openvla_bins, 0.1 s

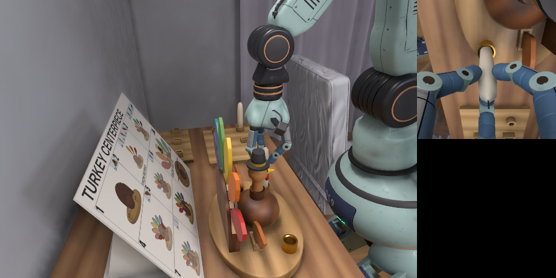R 133 43 654, 6 89 46, -92 -14 38, 14, tips 0 -14 146, 14 7 146, -13 8 146. Base. Camera 481, -6 -88 -47

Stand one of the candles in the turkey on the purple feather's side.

128 130 129 128 128 128 0 128 128 128 128 128 128 128 128 128 128 128 128
